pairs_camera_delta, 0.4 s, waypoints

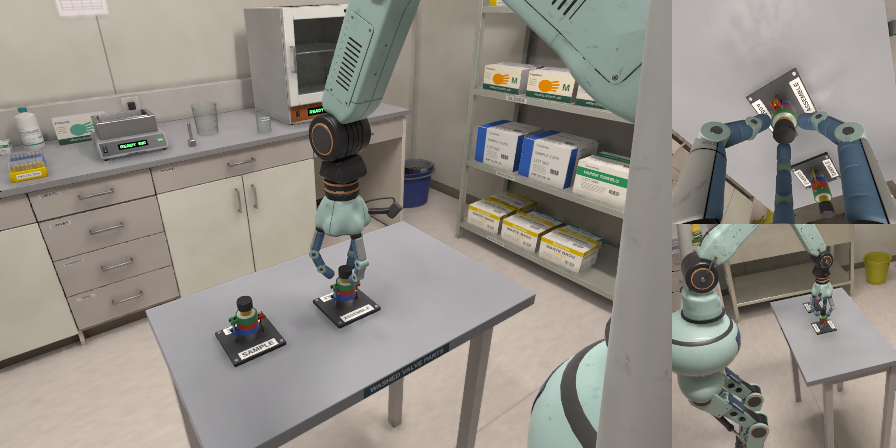R 16 84 811, 4 89 45, -45 42 -79, 36, tips 0 -26 146, 23 13 147, -23 13 147. Base. Camera 524, -3 -89 -45

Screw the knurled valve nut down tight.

position x=+0 y=+0 z=+0 rotation rx=-0.5 ry=-13.1 rz=-6.6 grip=+1 thumb thumb_x=+0 thumb_y=+0 thumb_z=+0 index index_x=+0 index_y=+0 index_z=+0 middle middle_x=+0 middle_y=+0 middle_z=+0 | base forward=+0 left=+0 turn_left=+0.0
